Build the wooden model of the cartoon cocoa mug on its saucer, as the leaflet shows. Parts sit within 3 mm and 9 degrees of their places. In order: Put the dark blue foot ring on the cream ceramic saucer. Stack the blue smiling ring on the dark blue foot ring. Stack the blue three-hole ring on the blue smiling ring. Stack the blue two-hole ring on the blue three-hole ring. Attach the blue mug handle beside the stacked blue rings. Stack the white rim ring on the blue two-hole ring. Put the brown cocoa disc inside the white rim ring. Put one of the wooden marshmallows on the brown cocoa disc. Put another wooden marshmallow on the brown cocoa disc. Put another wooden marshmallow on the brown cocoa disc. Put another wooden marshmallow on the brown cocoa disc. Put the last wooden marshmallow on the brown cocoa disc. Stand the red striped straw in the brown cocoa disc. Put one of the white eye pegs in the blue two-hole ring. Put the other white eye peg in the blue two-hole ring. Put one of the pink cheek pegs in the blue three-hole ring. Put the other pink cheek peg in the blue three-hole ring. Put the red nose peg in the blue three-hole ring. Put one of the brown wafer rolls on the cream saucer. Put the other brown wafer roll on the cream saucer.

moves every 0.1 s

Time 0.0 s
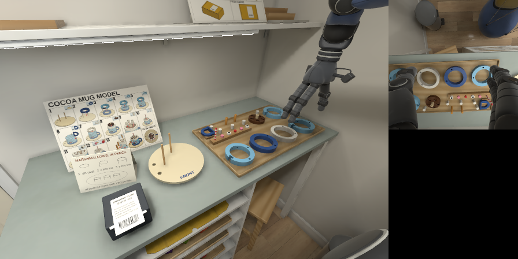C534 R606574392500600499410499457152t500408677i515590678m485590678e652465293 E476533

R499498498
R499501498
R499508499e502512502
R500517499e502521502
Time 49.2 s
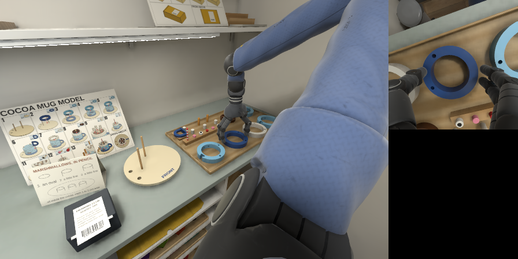C532 R554622431507599491404504471117t500430677i515568678m485571679e605476364 E440532

Rt500482498i500514500m500513499
Rt500491499m500505499
Rt500500501
Rt500503501
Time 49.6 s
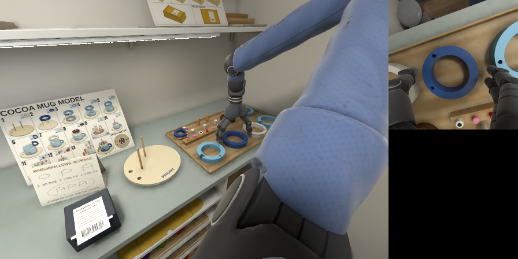C532 R554622431507599491404504471149t500412676i515583678m485584678e605476364 E440532

hold
R504498500
R509497501
R508497501
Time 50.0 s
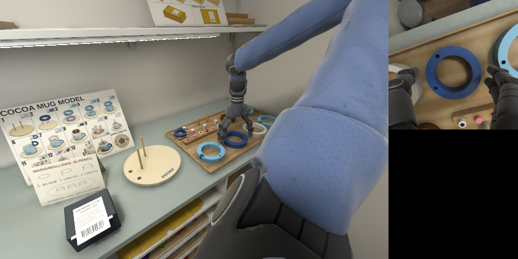C532 R556622432507599490404504471147t500415677i515584678m485584678e605476364 E440532

hold
R501498499
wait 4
R500498498
hold
hold
R501500500500500502500
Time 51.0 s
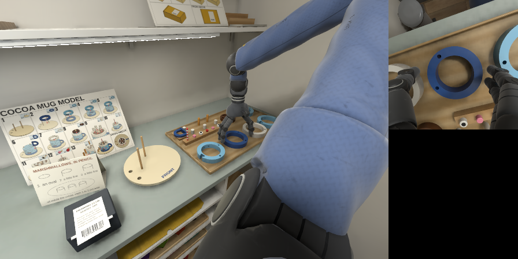C532 R556622432507599491404504471147t500415677i515584678m485584678e605475363 E440532

R501501501500499504500
R501503501
R501504500
R500503499
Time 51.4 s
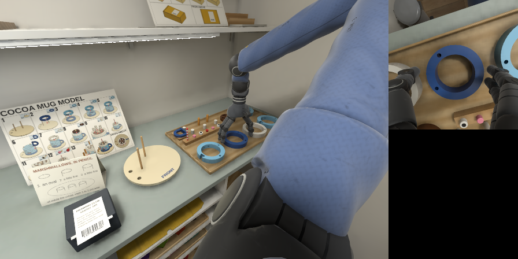C532 R557624432503599490405500470147t500415677i515584678m485584678e607477363 E440532

hold
hold
hold
Rt500508500i500491500m500492500
Rt500512500i500488500m500488500
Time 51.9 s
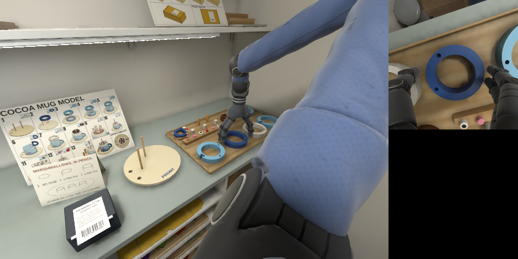C532 R557624432503599490405500470143t500416677i515582678m485582678e607477363 E440532

Ri500488500m500488500
Rt500507500i500488500m500502500
Rt500500502i500497501m500497501
Rt500512504i500489502m500487502
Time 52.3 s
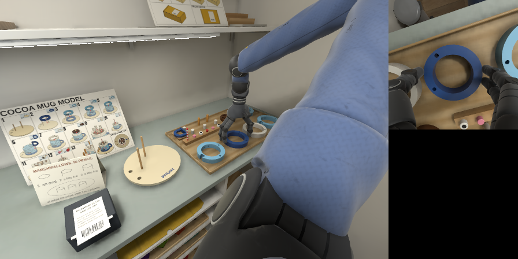C532 R557624432504599491405501470128t500424677i515572678m485576678e607477363 E440532

Rt500526503i500480502m500476502
Rt500530502i500476502m500476502
R500494499t500532501i500474501m500473501
R500485498t500532500
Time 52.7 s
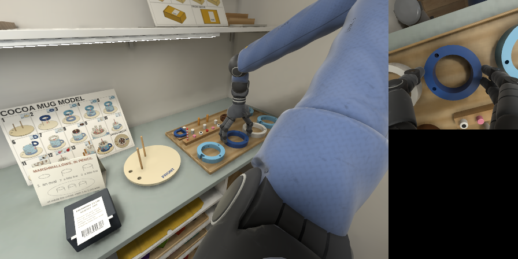C532 R557623432504599490405501470123t500425678i515570679m485572679e607477363 E440532

R500477498
R500475498
R500481499500500501500
R501491499
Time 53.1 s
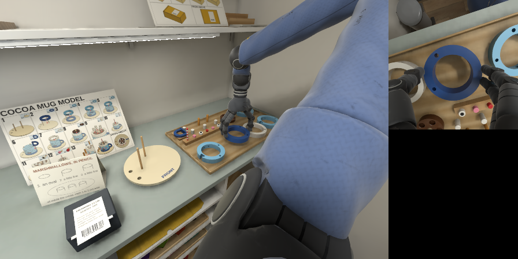C532 R557615432503600491405500470123t500425678i515570679m485571679e607473359 E440532

hold
hold
hold
R496488497501497500500
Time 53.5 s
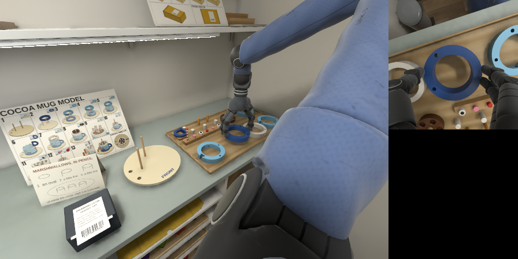C532 R557615432503600490405500470123t500425678i515570679m485571679e607473358 E440532

R491478495501493501500
R478472489501482502500
R466471483501471503500e500497496
R459473481501465503500e507507501
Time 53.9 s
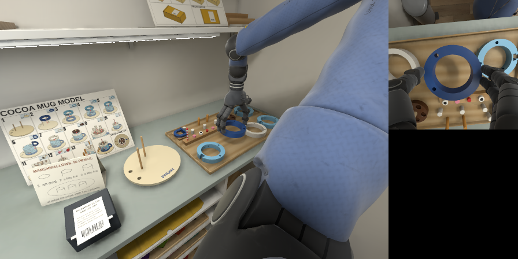C532 R550606429503600493412499452123t500425678i515570679m485571679e606468354 E440532

R457479480501462503500e508513507
R456483480501461503500e499505508
R455485480501462503500e498507511
R455486479502462502500e499512516
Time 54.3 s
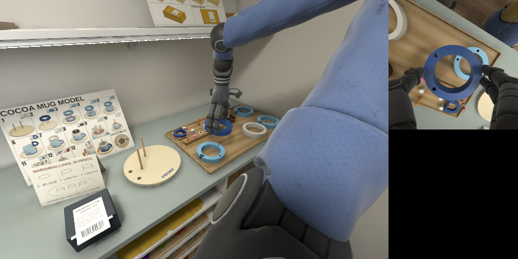C532 R531598421502600496453497412123t500425678i515570679m485571679e607470356 E440532

R455488479502462502500
R456489480502462502500
R455490480501462501500
R456491480501463501500
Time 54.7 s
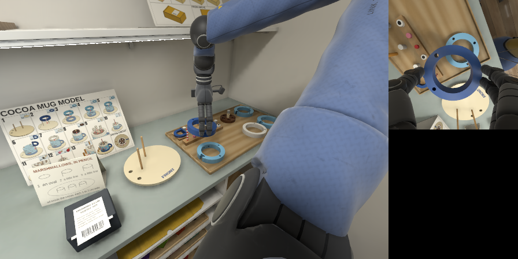C532 R512593412501600500509500400123t500425678i515570679m485571679e601469361 E440532

R456492480502462501500
R457493479502462501500e480498514
R457492479502462500500e483508521
R457493480503462500500e479505520
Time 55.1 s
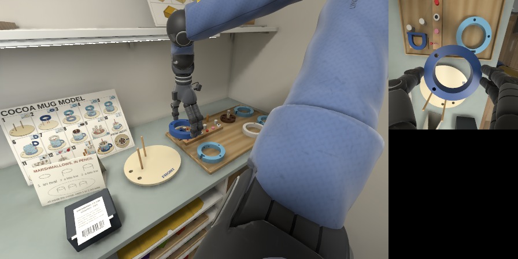C532 R493591404500600504563503422123t500425678i515570679m485571679e591467367 E440532

R456495480503463500500e471494513
R455495479503463499500e466488510
R456496479503463499500e470502519
R459497481502464499500e472505520
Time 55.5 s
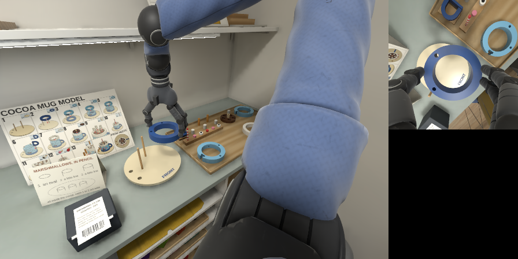C532 R474589395499600508595503469123t500425678i515570679m485571679e575463373 E440532

R465498484502469499500e473499512
R474498487502477499500e480504512
R482497490501485500500e491513516
R492498495500492500500e499513513
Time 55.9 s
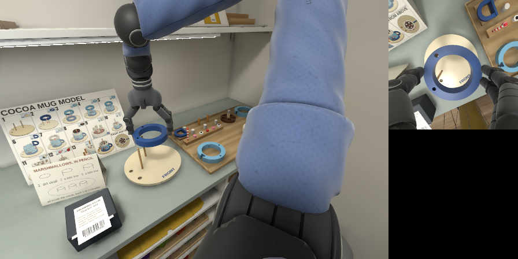C532 R459589388498599510599501513123t500425678i515570679m485571679e566464378 E440532

R498499498
R500498498500500501500
hold
hold
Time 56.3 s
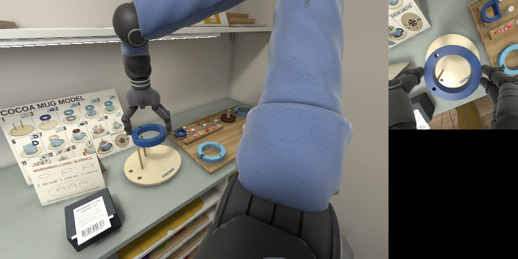C532 R459589388497599510599501516123t500425678i515570679m485571679e566465378 E440532

R498506498501501499500
R496513498501502499500
R496510498
hold
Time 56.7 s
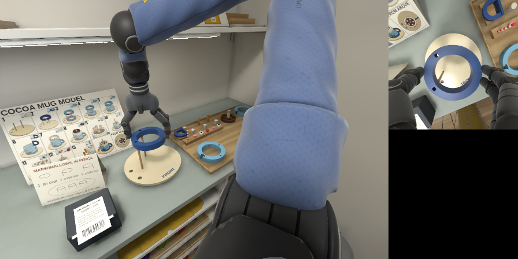C532 R457593388498599511599500514123t500425678i515570679m485571679e562465380 E440532

hold
hold
hold
R500499498
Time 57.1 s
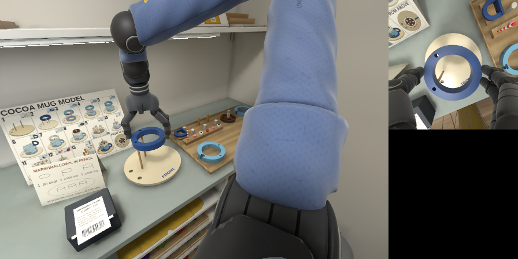C532 R457593388498599511599500514123t500425678i515570679m485571679e562465380 E440532

R501500498501499500500
R502502498
R501503498
R500503498
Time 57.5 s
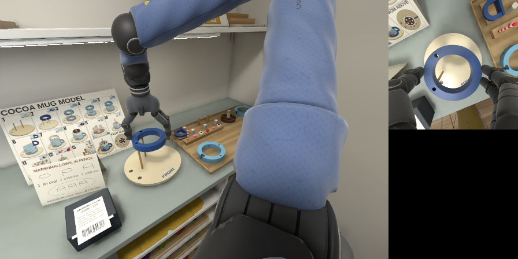C532 R458594388498599512599500515123t500425677i515570678m485571679e562466380 E440532

R500503498
R500498498
hold
hold
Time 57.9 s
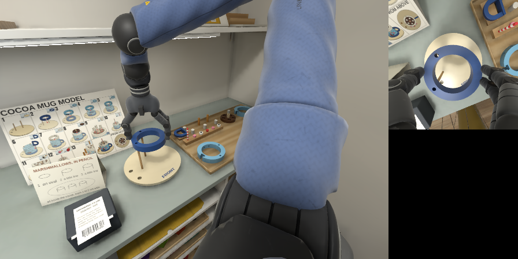C532 R458594388497599511599501515123t500425677i515570678m485571679e562466380 E440532

hold
hold
hold
R500496498500500499500
R500494498
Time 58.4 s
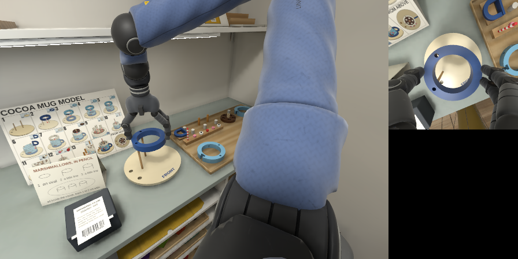C532 R458594387498599511599500515123t500425677i515570679m485571679e561465380 E440532

R500494498
hold
R501498499
hold
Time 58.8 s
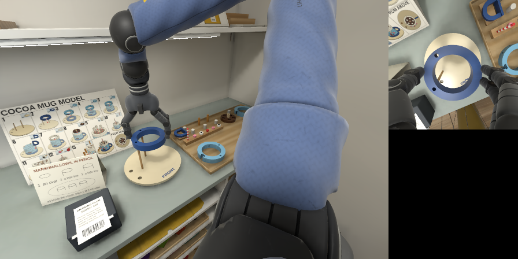C532 R458593387499599511599500515123t500425677i515570679m485571679e562465380 E440532

hold
R500500499
R500501499
R500503499500501501500
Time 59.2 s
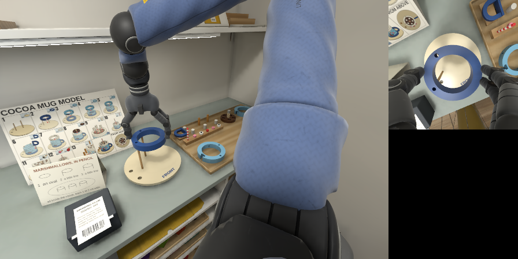C532 R458593388499599511599500515123t500425677i515570679m485571679e561465380 E440532

R500503499
R500503499500500500500
R500504498
R500498498500500500500
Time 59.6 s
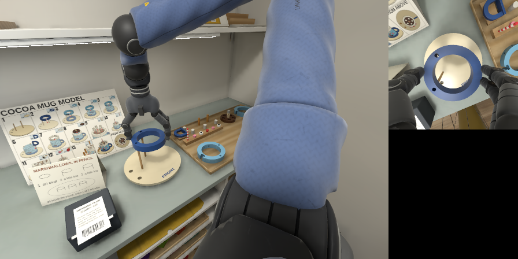C532 R457595388498599511599501514123t500425677i515570678m485572679e562466381 E440532

hold
hold
hold
hold
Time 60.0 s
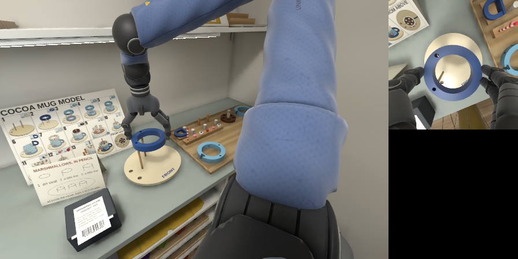C532 R458594388498599511599501514123t500425677i515570678m485571679e562466381 E440532

hold
R500496498
R500494498
hold
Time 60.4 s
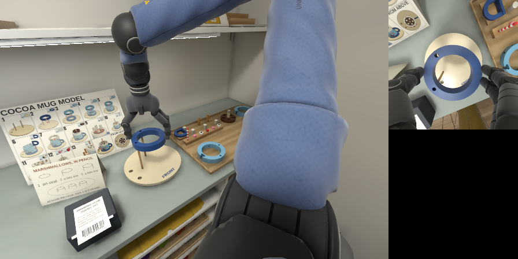C532 R458593388498599511599501514123t500425677i515570678m485571679e562465380 E440532

hold
hold
R500498498501500499500
hold
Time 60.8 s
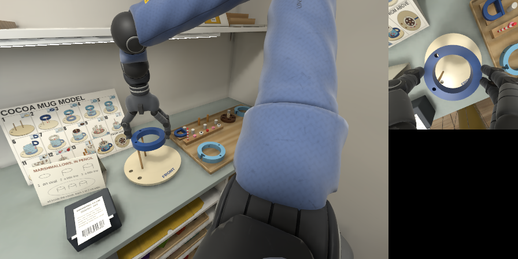C532 R458593388498599511599500514123t500425677i515570678m485571679e561465380 E440532

R500500498
R501502498
R501503499
R500504499
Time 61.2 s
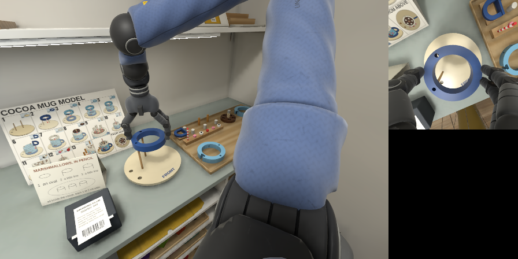C532 R458594388499599512599500514123t500425677i515570679m485571679e561465380 E440532

R500498498
hold
hold
hold
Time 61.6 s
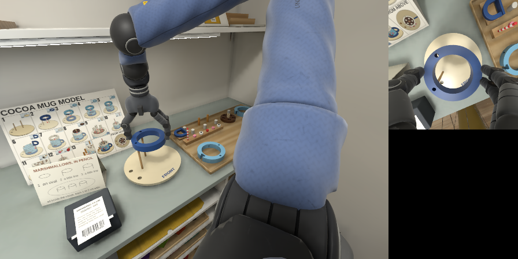C532 R457594388498599511599500514123t500425677i515570678m485571679e561465380 E440532

hold
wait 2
R500496499
R500494498
R501495498
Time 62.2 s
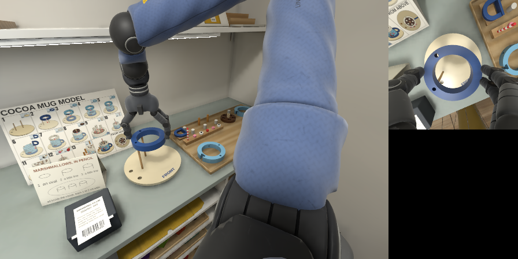C532 R457593387499599512599500514123t500425677i515570679m485571679e561464380 E440532

R501497498
hold
hold
R500499499
R500500499501499500500
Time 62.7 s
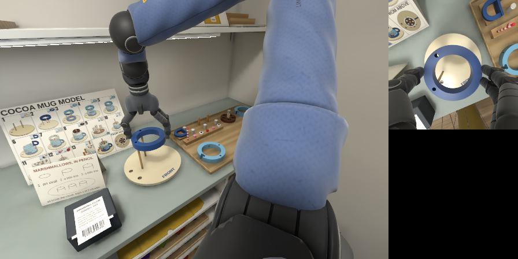C532 R458593388499599512599500514123t500425677i515570679m485571679e561464380 E440532

R500501499
R500502498
R500503498
R500504498
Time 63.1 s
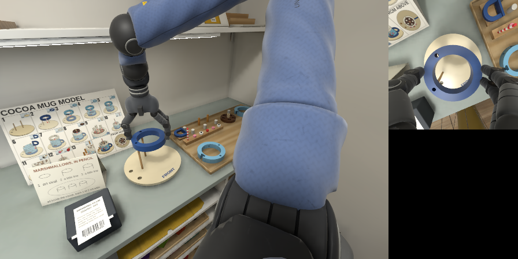C532 R457594388499599512599500515123t500425677i515570678m485572679e560465380 E440532

R500498498i500475500m500472501
hold
hold
hold
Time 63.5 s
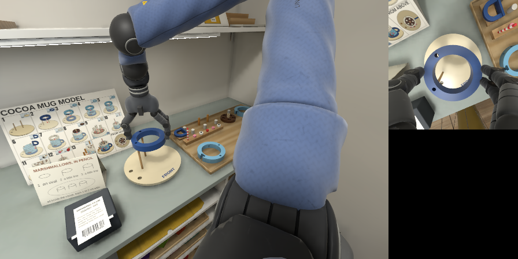C532 R457594388498599512599500515123t500425677i515570678m485571679e561465380 E440532

hold
hold
R500496498
R500494498
hold
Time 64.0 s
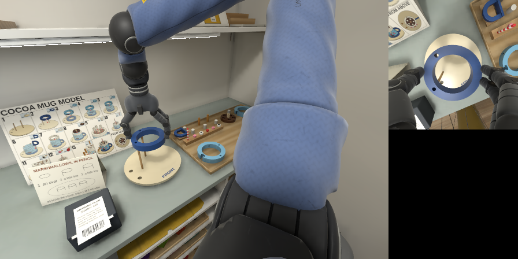C532 R457593388499599512599500515123t500425677i515569678m485571679e561464379 E440532

hold
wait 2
R501500498
R501501497
R501503498
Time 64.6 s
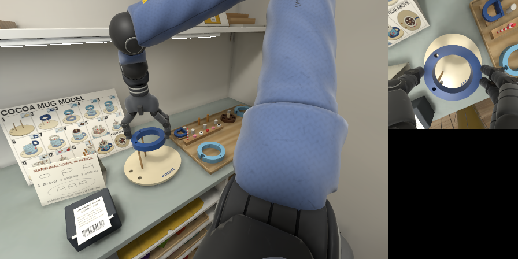C532 R458593387499599512599500515123t500425677i515569678m485571679e561464380 E440532

R501503499
R501504499
R500498498
hold
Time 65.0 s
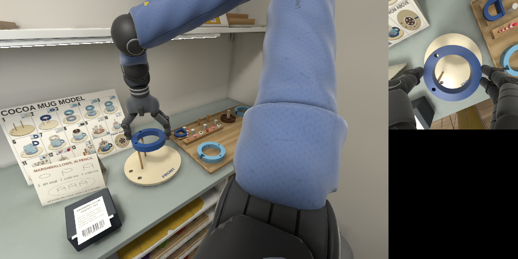C532 R458594388498599512599500515123t500424677i515569678m485571679e561465380 E440532

hold
hold
hold
hold
R501497499
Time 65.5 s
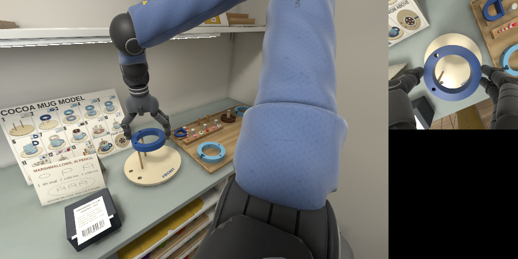C532 R458594387498599512599500515123t500425677i515569678m485571679e561465380 E440532

R501495499
R501495498
hold
hold
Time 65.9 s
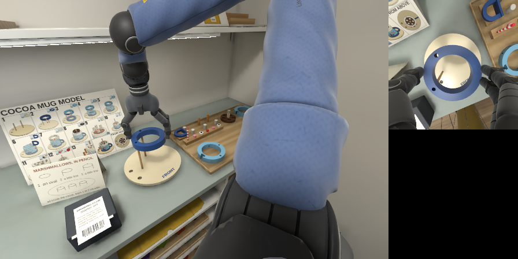C532 R458593387499599512599500515123t500425677i515569678m485571679e561464379 E440532

hold
R500498499
R500499500500501501500
R501500500
R501502499
